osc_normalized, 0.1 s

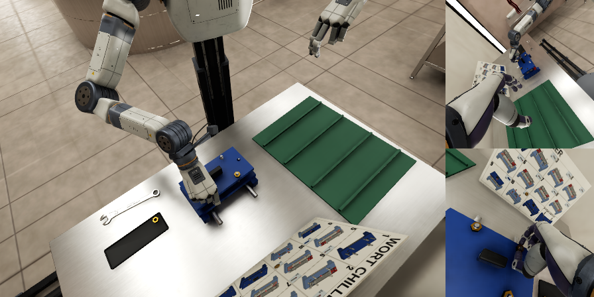R 588 -188 86, 0 0 -100, 97 24 0, 7, tips 17 31 107, 18 61 109, 7 45 63, -10 42 56, -22 41 51. L 387 243 347, 0 0 -100, -37 93 0, 70, tips 15 -5 125, 24 -89 125, 6 -89 125, -10 -40 66, -22 -40 59. Base. Camera 898 -171 745, -57 9 -82, 29 95 -10

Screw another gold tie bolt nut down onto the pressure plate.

[0.000, 0.000, 0.000, -0.003, 0.001, 0.266, 0.68, 0.000, -0.009, -0.003, -0.003, 0.011, -0.003, 0.000, -0.001, 0.021, 0.001, -0.011, 0.014, -0.004, -0.001, 0.012, 0.000, 0.000, 0.000, 0.000, 0.000, 0.000, -0.46, 0.000, 0.000, 0.000, 0.000, 0.000, 0.000, 0.000, 0.000, 0.000, 0.000, 0.000, 0.000, 0.000, 0.000, 0.000, 0.000, 0.000, 0.000]
